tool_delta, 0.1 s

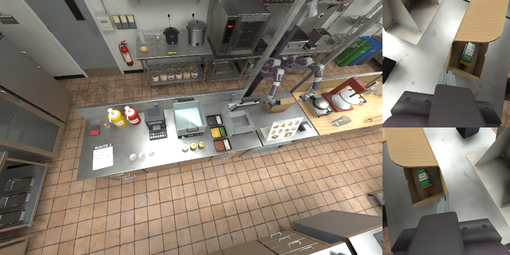R 1196 1347 1003, 65 76 -4, -3 -2 -100, 2. L 1530 1346 1072, -58 76 -29, -43 3 90, 2. Base. Camera 1540, 6 90 44, 100 -6 0

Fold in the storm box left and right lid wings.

R502478501476502526498 L503521502525502475498
